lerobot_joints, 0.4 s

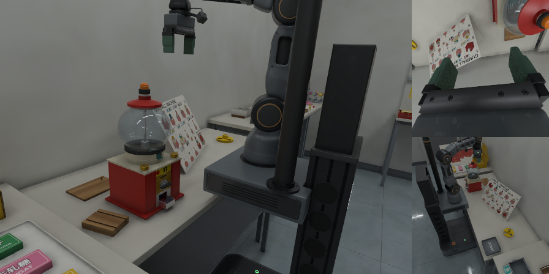R joints -22 -11 97 0 94 23, 350 114 483, 0 0 -100, 2 100 0, 94. Torso joints 475. Base. Camera -221 855 464, 50 -82 -29, -85 -53 5
{"j1.pos": -21.5, "j2.pos": -10.7, "j3.pos": 97.1, "j4.pos": -0.1, "j5.pos": 93.6, "j6.pos": 22.6, "grip.pos": 100, "t1.pos": 475.2, "forward.pos": 0.0, "left.pos": 0.0, "turn_left.pos": 0.0}

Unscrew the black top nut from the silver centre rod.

{"j1.pos": -33.0, "j2.pos": -4.5, "j3.pos": 94.6, "j4.pos": -0.3, "j5.pos": 90.4, "j6.pos": 43.8, "grip.pos": 51, "t1.pos": 475.1, "forward.pos": 0.0, "left.pos": 0.0, "turn_left.pos": 0.0}
